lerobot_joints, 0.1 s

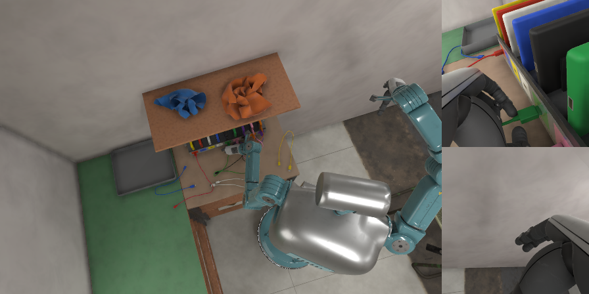R joints 136 6 -80 61 -90 102 -125, 472 -23 654, 0 0 -100, 100 0 0, 96, tips 15 -12 123, 21 106 124, 4 106 125. L joints -7 12 21 100 -31 -87 120, 281 556 22, 32 32 -89, 65 -76 -4, 8, tips 16 -31 106, 18 -63 109, 6 -45 63. Torso joints 407. Base. Camera -202 248 1653, 27 21 -94, 39 -92 -9
{"right_j1.pos": 136.1, "right_j2.pos": 6.3, "right_j3.pos": -80.0, "right_j4.pos": 61.3, "right_j5.pos": -90.0, "right_j6.pos": 102.1, "right_j7.pos": -124.6, "right_grip.pos": 100, "right_thumb_x.pos": 15.0, "right_thumb_y.pos": -12.0, "right_thumb_z.pos": 123.1, "right_index_x.pos": 21.2, "right_index_y.pos": 105.6, "right_index_z.pos": 124.3, "right_middle_x.pos": 4.0, "right_middle_y.pos": 106.3, "right_middle_z.pos": 125.3, "left_j1.pos": -7.2, "left_j2.pos": 11.5, "left_j3.pos": 21.4, "left_j4.pos": 100.2, "left_j5.pos": -31.3, "left_j6.pos": -87.3, "left_j7.pos": 119.8, "left_grip.pos": 9, "left_thumb_x.pos": 16.4, "left_thumb_y.pos": -30.7, "left_thumb_z.pos": 106.3, "left_index_x.pos": 17.6, "left_index_y.pos": -63.0, "left_index_z.pos": 108.8, "left_middle_x.pos": 6.5, "left_middle_y.pos": -45.0, "left_middle_z.pos": 63.0, "t1.pos": 406.9, "forward.pos": 0.0, "left.pos": 0.0, "turn_left.pos": 0.0}

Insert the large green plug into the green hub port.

{"right_j1.pos": 136.1, "right_j2.pos": 6.4, "right_j3.pos": -80.0, "right_j4.pos": 61.4, "right_j5.pos": -90.0, "right_j6.pos": 102.1, "right_j7.pos": -124.6, "right_grip.pos": 100, "right_thumb_x.pos": 15.0, "right_thumb_y.pos": -12.0, "right_thumb_z.pos": 123.1, "right_index_x.pos": 21.2, "right_index_y.pos": 105.6, "right_index_z.pos": 124.3, "right_middle_x.pos": 4.0, "right_middle_y.pos": 106.3, "right_middle_z.pos": 125.3, "left_j1.pos": -9.6, "left_j2.pos": 12.7, "left_j3.pos": 20.2, "left_j4.pos": 101.9, "left_j5.pos": -29.3, "left_j6.pos": -87.3, "left_j7.pos": 122.0, "left_grip.pos": 3, "left_thumb_x.pos": 17.4, "left_thumb_y.pos": -34.7, "left_thumb_z.pos": 106.4, "left_index_x.pos": 18.1, "left_index_y.pos": -58.1, "left_index_z.pos": 107.8, "left_middle_x.pos": 6.5, "left_middle_y.pos": -44.0, "left_middle_z.pos": 73.9, "t1.pos": 407.1, "forward.pos": 0.0, "left.pos": 0.0, "turn_left.pos": 0.0}
